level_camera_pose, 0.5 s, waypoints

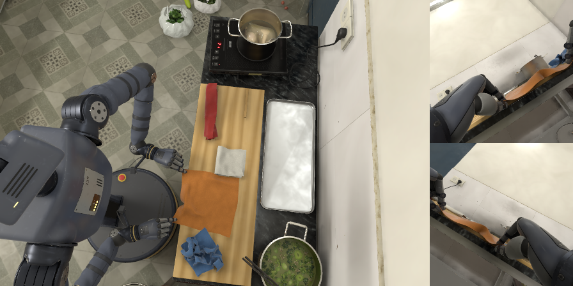R -155 1241 71, 82 53 22, 53 -85 5, 0, tips 14 39 125, 16 52 126, 6 44 66, -9 40 59, -21 39 54. L -121 1239 274, 77 53 -36, -50 85 17, 0, tips 15 -41 125, 17 -53 126, 7 -45 63, -10 -42 57, -22 -42 51. Base. Camera 2007, 1 95 31, 100 -1 0
R461810268582553522553415505000t500500500i500500500m500500500r500500500l500500500 L470810319577553464450585517000t500500500i500500500m500500500r500500500l500500500 B500500500

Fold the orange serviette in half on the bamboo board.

R464807267577560520560421505000t501512496i502489496m500501496r499501498l500501497 L471806319572560464442580518000t501489496i502511496r500499499l501501500
